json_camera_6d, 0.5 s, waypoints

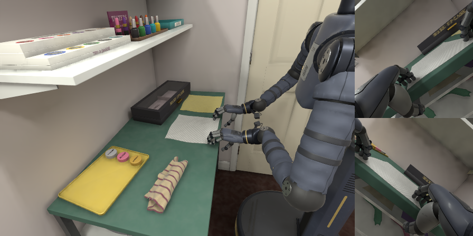R 247 20 1079, -52 70 49, -84 -51 -17, 63, tips 15 8 124, 22 86 125, 4 86 126, -13 86 122, -28 88 109. L 190 125 905, -49 63 60, 80 60 3, 63, tips 15 -8 124, 21 -86 126, 4 -87 125, -13 -85 121, -26 -84 111. Base. Camera 1021, -6 -86 -50
{"right": {"position": [0.247, 0.020, 1.079], "rotation": [-0.132, 0.506, -0.852, -0.843, -0.510, -0.172], "gripper": 0.063, "thumb": [0.015, 0.008, 0.124], "index": [0.022, 0.086, 0.125], "middle": [0.004, 0.086, 0.126], "ring": [-0.013, 0.086, 0.122], "little": [-0.028, 0.088, 0.109]}, "left": {"position": [0.190, 0.125, 0.905], "rotation": [0.340, -0.489, 0.803, 0.801, 0.598, 0.026], "gripper": 0.063, "thumb": [0.015, -0.008, 0.124], "index": [0.021, -0.086, 0.126], "middle": [0.004, -0.087, 0.125], "ring": [-0.013, -0.085, 0.121], "little": [-0.026, -0.084, 0.111]}, "base": [0.000, 0.000, 0.000]}

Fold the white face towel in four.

{"right": {"position": [0.259, 0.023, 1.077], "rotation": [-0.132, 0.505, -0.853, -0.845, -0.507, -0.170], "gripper": 0.061, "thumb": [0.015, 0.009, 0.125], "index": [0.021, 0.085, 0.125], "middle": [0.004, 0.085, 0.126], "ring": [-0.013, 0.086, 0.122], "little": [-0.028, 0.088, 0.109]}, "left": {"position": [0.203, 0.129, 0.903], "rotation": [0.340, -0.489, 0.803, 0.803, 0.596, 0.023], "gripper": 0.050, "thumb": [0.015, -0.008, 0.124], "index": [0.021, -0.084, 0.126], "middle": [0.005, -0.083, 0.125], "ring": [-0.013, -0.086, 0.121], "little": [-0.027, -0.085, 0.109]}, "base": [0.000, 0.000, 0.000]}
